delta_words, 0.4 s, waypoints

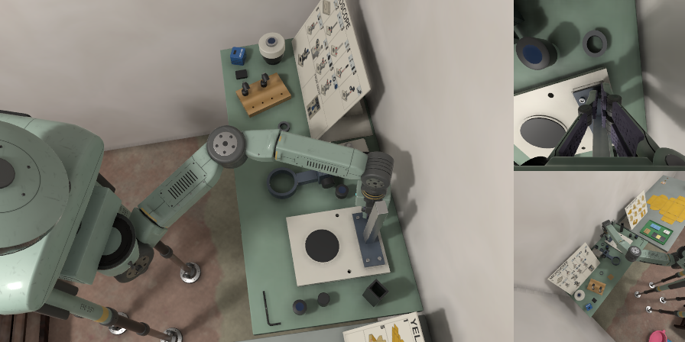R 194 1245 429, 3 100 -9, 99 -4 -16, 5. Base. Camera 1295, -9 90 42, 100 10 0

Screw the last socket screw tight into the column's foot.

R away 1 tipaway 1 cw 35 tipright 3 open 15 B500500500
